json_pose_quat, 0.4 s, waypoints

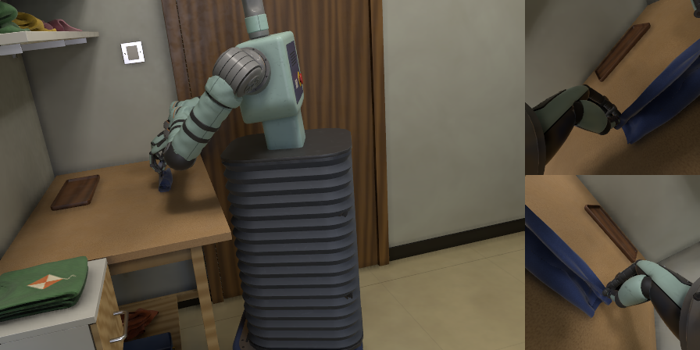R 507 -237 61, 3 1 -100, 94 35 3, 0, tips 11 43 101, 17 39 103, 3 46 105. L 433 -48 75, 3 1 -100, -93 -35 -3, 0, tips 11 -39 102, 17 -46 104, 4 -46 104. Base. Camera -211 1416 534, 18 -93 -32, -98 -16 -11
{"right": {"position": [0.507, -0.237, 0.061], "rotation": [0.011, 0.569, 0.822, 0.011], "gripper": 0.000, "thumb": [0.011, 0.043, 0.101], "index": [0.017, 0.039, 0.103], "middle": [0.003, 0.046, 0.105]}, "left": {"position": [0.433, -0.048, 0.075], "rotation": [0.014, -0.823, 0.568, -0.009], "gripper": 0.000, "thumb": [0.011, -0.039, 0.102], "index": [0.017, -0.046, 0.104], "middle": [0.004, -0.046, 0.104]}, "base": [0.000, 0.000, 0.000]}

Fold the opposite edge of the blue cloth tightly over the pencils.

{"right": {"position": [0.493, -0.242, 0.056], "rotation": [0.009, 0.566, 0.825, 0.012], "thumb": [0.016, 0.061, 0.090], "index": [0.016, 0.027, 0.096], "middle": [0.004, 0.036, 0.100]}, "left": {"position": [0.415, -0.055, 0.067], "rotation": [0.015, -0.823, 0.568, -0.011], "thumb": [0.016, -0.060, 0.090], "index": [0.016, -0.030, 0.096], "middle": [0.004, -0.038, 0.100]}}
